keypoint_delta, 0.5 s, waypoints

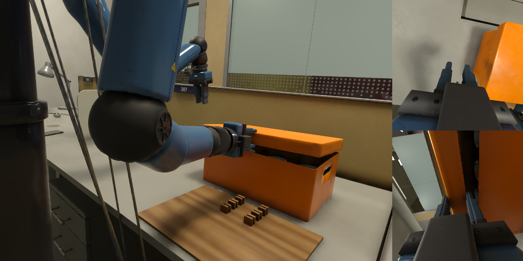R 179 180 755, 67 11 74, -4 99 -11, 37. L 30 100 1072, 13 98 12, 73 -1 -68, 26. Base. Camera 387, 1 21 98, 100 -5 0

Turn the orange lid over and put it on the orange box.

R497528492501499497503480504 L500500500 B499500500
